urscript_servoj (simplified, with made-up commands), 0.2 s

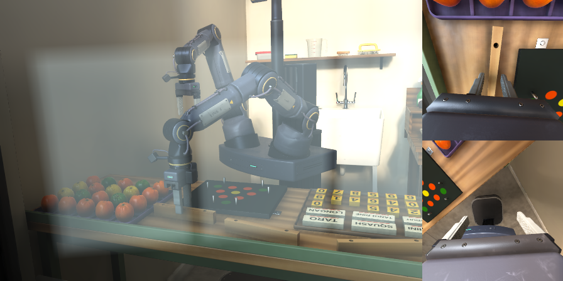R joints -33 11 -4 105 -17 74 35, 362 -107 249, 0 0 -100, 0 -100 0, 110. L joints 7 60 4 54 -25 67 -58, 637 266 37, -1 0 -100, -89 -45 0, 37. Torso joints 532. Base. Camera 1179 1177 443, -57 -80 -20, -81 59 -5
right: servoj([-0.5798, 0.1936, -0.0711, 1.8372, -0.3018, 1.2993, 0.6177])
right: rq_move(0)
left: servoj([0.1146, 1.0398, 0.0634, 0.9353, -0.4414, 1.1769, -1.0076])
left: rq_move(169)
set_torso([0.532])
set_base([0.000, 0.000, 0.0000])

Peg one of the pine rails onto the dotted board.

left: servoj([0.1208, 1.0569, 0.0600, 0.9438, -0.4453, 1.1465, -1.0041])
left: rq_move(255)
